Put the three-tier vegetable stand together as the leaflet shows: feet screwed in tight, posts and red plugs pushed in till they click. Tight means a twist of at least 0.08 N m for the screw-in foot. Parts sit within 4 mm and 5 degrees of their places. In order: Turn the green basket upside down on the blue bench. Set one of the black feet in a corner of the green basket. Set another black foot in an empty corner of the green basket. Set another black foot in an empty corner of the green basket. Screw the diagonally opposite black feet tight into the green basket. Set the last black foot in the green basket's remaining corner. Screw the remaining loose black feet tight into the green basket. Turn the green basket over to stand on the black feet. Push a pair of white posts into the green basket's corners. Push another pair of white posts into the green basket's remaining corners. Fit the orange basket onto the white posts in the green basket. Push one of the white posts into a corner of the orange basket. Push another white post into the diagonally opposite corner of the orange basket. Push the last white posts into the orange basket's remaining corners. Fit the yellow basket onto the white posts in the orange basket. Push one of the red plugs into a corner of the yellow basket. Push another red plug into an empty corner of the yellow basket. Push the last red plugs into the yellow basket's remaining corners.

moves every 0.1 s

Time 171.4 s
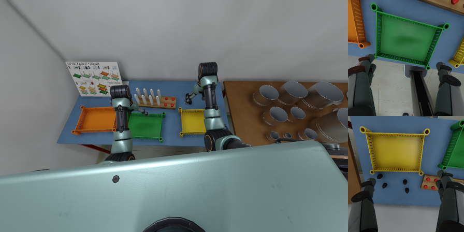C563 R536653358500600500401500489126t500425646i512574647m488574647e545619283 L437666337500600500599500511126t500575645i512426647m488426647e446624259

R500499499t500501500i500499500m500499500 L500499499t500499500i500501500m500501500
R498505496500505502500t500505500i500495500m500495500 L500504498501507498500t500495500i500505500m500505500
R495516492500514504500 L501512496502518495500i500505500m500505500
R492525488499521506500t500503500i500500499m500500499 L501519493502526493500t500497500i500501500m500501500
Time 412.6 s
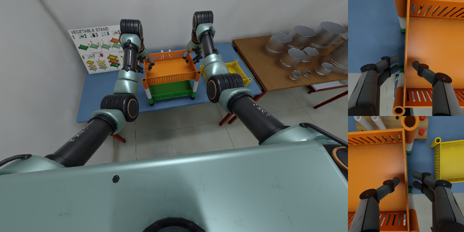C563 R525622410494597522598502518028t500477646i512522646m488522646e542580320 L456622392498598520598498518028t500523646i512478646m488478647e452587303

Lt500501500
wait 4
R501498498
hold
R501499498
hold
hold
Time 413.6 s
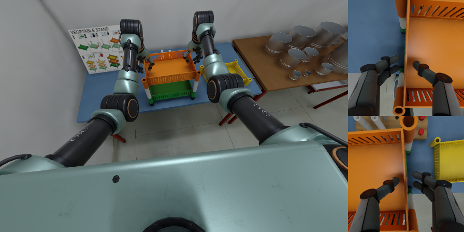C563 R526622410494597522598502518028t500477646i512522646m488522647e542580320 L456622392498598520598498518028t500523645i512478646m488478647e452587303

R500491499 L500486499
R500483498 L498473498t500504500i500496500m500496500
R500476498 L489470496501501501500
R500474498t500496500i500504500m500504500 L478475493502502502500
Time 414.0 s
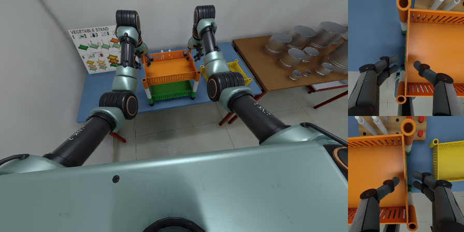C563 R526618410494597522598502518028t500477646i512522646m488522647e542578320 L455615392498598520598498518031t500525645i512477646m488476647e452585305

R499477498 L466494488502507502500
R499484498 L460514482502512503500
R499491498 L465529476501515503500
L475536472499519503500
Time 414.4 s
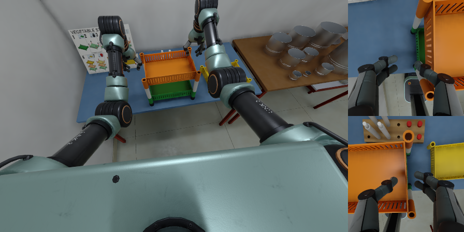C563 R525609410494597522598502518035t500473646i512525646m488526647e542575322 L441615386497597524600502505036t500527645i512474646m488474647e444596299

L482540469496520502500
L486540469494519502500
L484541469490517501500
L481540471487514501500
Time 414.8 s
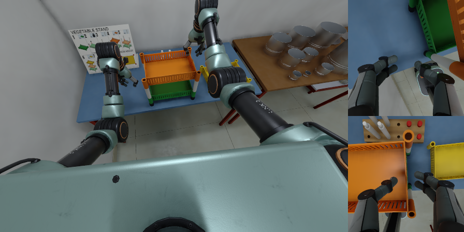C563 R525609410494597522598502518035t500473646i512525646m488526647e542575322 L432635371501599515596503473036t500527645i512474646m488474647e438607289

L480540476488511501500
L483540480490510501500
L492533486494508501500
L500523492498506501500
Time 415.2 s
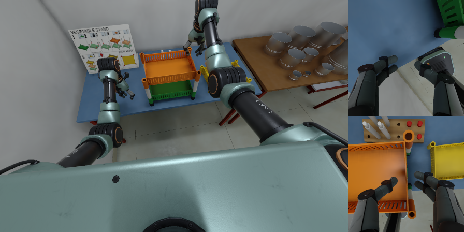C563 R526609410494597522598501518035t500473646i512525646m488526647e542575322 L425652363501600500591499458036t500527645i512474646m488474647e434610285

L502512496
hold
hold
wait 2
L501498499
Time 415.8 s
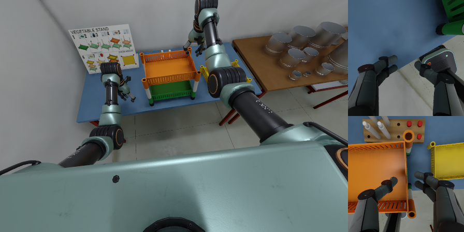C563 R526609410494597522598501518035t500473646i512525646m488526647e542575322 L425656362500600500590500456036t500527645i512474646m488474647e434611284

hold
L501499500
hold
hold
hold
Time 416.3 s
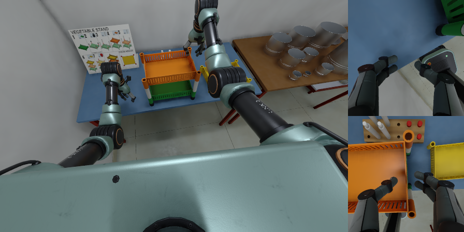C563 R525609410494597522598501518035t500473646i512525646m488526647e542575322 L426656362500600500590500456036t500527645i512474646m488474647e434611284

R501497498 L500497498
R501493498e500490501 L500492498e500493501
R500486499e500482501 L500486499e500485502
R500479499e500477501 L500479499e500479502
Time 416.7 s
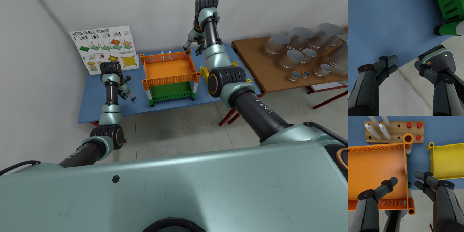C563 R526609410494597522598501518035t500473646i512525646m488526647e542575322 L426655362500600500590500456036t500527645i512474646m488474647e434611284

R500475498e500475502 L501475499e500478502
R501474498e500474502 L501474499e500478503
R501476498e500476502 L500477499e500478502
R501479498e500477501 L500479499e500478502
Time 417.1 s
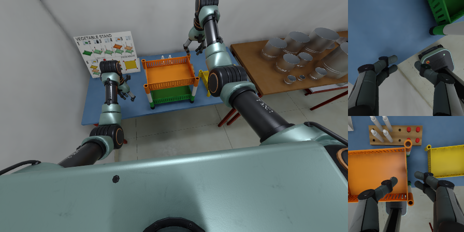C563 R526607410494597522598501518035t500473646i512525646m488526647e542574322 L426654362500600500590500456036t500527645i512474646m488474647e434611284

R500480498e500477501 L500479499e500478502
R500480498e500477501 L500479499e500479502
R500478498e500476501 L500479499e500478502
R500479498e500476501 L500480499e500478501
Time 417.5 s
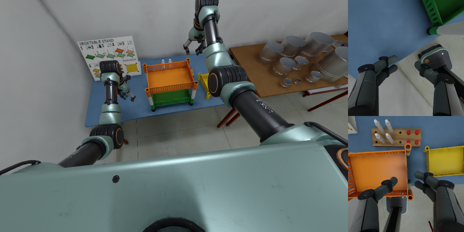C563 R526607410494597522598501518035t500473646i512525646m488526647e542575322 L426654362500600500590500456036t500527645i512474646m488474647e434612284

R500479498e500476501 L500479498e500478501
R501479498e500476501 L500479498e500478502
R501478498e500475501 L501478499e500478502
R501480498e500477501 L501480499e500478502
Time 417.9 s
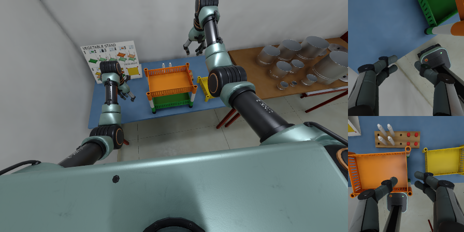C563 R526607410494597522598501518035t500473646i512525646m488526647e542575322 L426654362500600500590500456036t500527645i512474646m488474647e434612284

R500485498e500479500 L500484499e500479501
R500493498 L500492499e500487501
R500498498
hold
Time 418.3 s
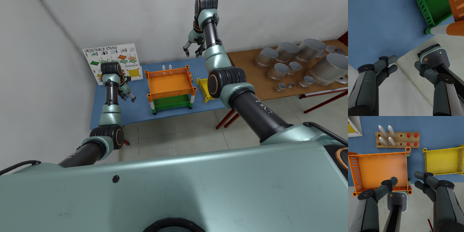C563 R526609410494597522598501518035t500473646i512525646m488526647e542575322 L426656362500600500590500456036t500527645i512474646m488474647e434611284

hold
hold
hold
B503499501
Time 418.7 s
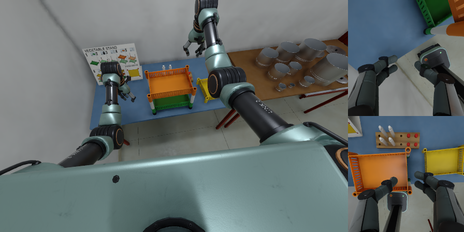C563 R526609410494597522598501518035t500473646i512525646m488526647e542575322 L426655362500600500590500456036t500527645i512474646m488474647e434611284

B509498504
B518497508
B526495512
B534494515
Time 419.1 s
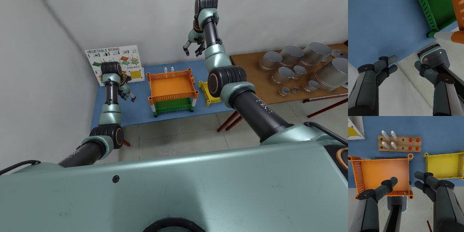C562 R525609411494597522598501519035t500473646i512525646m488526647e543575321 L426655363500600500590500456036t500527645i512474646m488474647e434611284

B541493518
R501499500 B547492521
B550491523
B554490525
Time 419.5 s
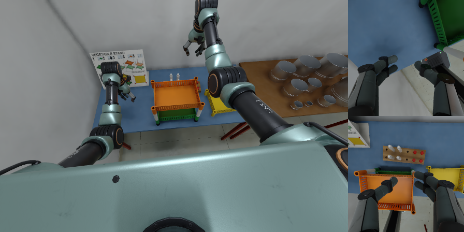C563 R526609410494597522598501518035t500473646i512525646m488526647e542575322 L426656362500600500590500456036t500527645i512474646m488474647e434611284

B556490525
B556490526
B553491524
B552491523
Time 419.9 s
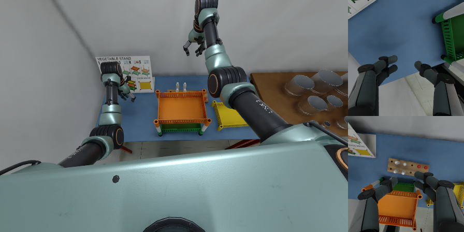C563 R526609410494597522598502518035t500473646i512526646m488526647e543575317 L425656362500600500590500456036t500527645i512474646m488474647e434611281

B549492522
B543493520
B538494517
L500498497 B531494514
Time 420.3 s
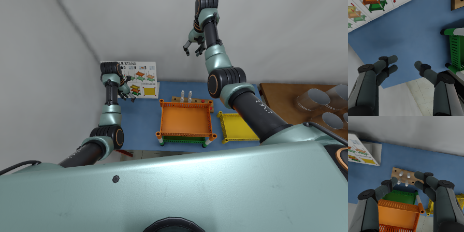C563 R526609409494597522598501518035t500473646i512526646m488526647e543575319 L426656361500600500590500456036t500527645i512474646m488474647e434611281

B522496510
B513497507
B505499503
hold
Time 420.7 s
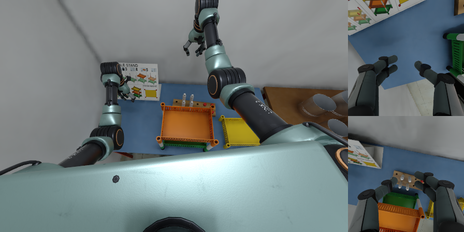C563 R526609409494597522598501518035t500473646i512526646m488526647e542576320 L426656361500600500590500456036t500527645i512474646m488474647e434611282

hold
hold
hold
hold
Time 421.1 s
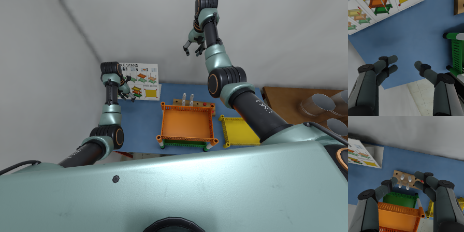C563 R526609410494597522598501518035t500473646i512526646m488526647e542575322 L426656362500600500590500456036t500527645i512474646m488474647e434611284

hold
hold
hold
hold
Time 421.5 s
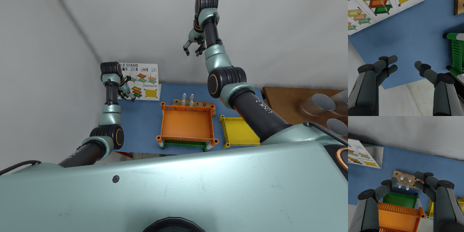C563 R526609410494597522598501518035t500473646i512526646m488526647e542575322 L426655362500600500590500456036t500527645i512474646m488474647e434611284

R501510491499499500500
R503523484498498499500
R504535478496498499500
R504541473496497499500
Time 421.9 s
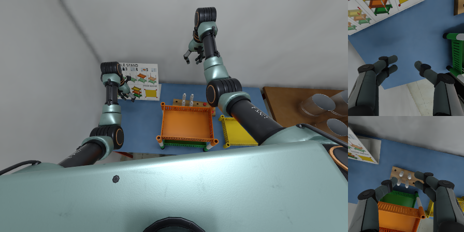C563 R527621403495598518598501521035t500473646i512526646m488526647e542584318 L426656362500600500590500456036t500527645i512474646m488474647e434611283

R504545470495497498500
R504545470495497498500
R504545471495497499500
R505546471495497499500
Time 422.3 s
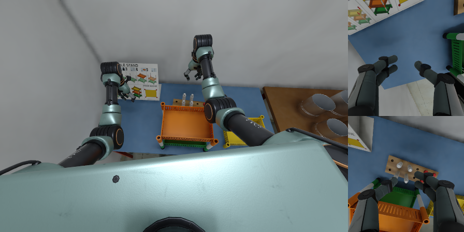C563 R529641390496599510597501526035t500473646i512526646m488526647e543599308 L426656362500600500590500456036t500527645i512474646m488474647e434611284

R505546471495496498500
R505546471495496498500
R504545471496497499500
R504543472496498499500
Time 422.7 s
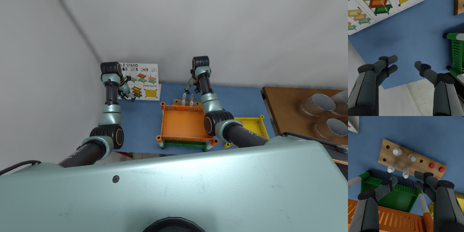C563 R530659379498600504595500530035t500473646i512526646m488526647e544609298 L426656362500600500590500456036t500527645i512474646m488474647e434611284

R503533478497498499500
R502520486498498499500
R501511492
R501504496
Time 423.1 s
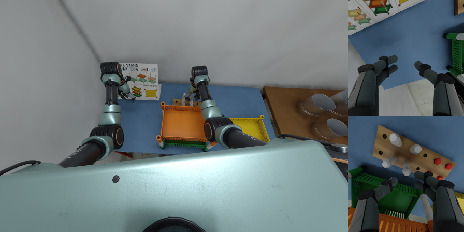C563 R531670373500600500595500532035t500473646i512526646m488526647e544612294 L426656362500600500590500456036t500527645i512474646m488474647e434611284

hold
hold
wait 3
R500499500
hold
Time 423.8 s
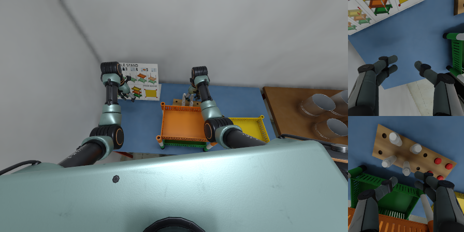C563 R531670373500600500595500532035t500473646i512526646m488526647e544613294 L426656362500600500590500456036t500527645i512474646m488474647e434611284

hold
R500498499
hold
R500500499
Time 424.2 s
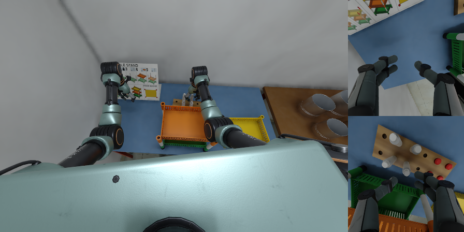C563 R531670373500600500595500532035t500473646i512526646m488526647e544612294 L426656362500600500590500456036t500527645i512474646m488474647e434611284

R501507499
R502515500499500500500
R501523500
R500527500t500505500i500497500m500496500
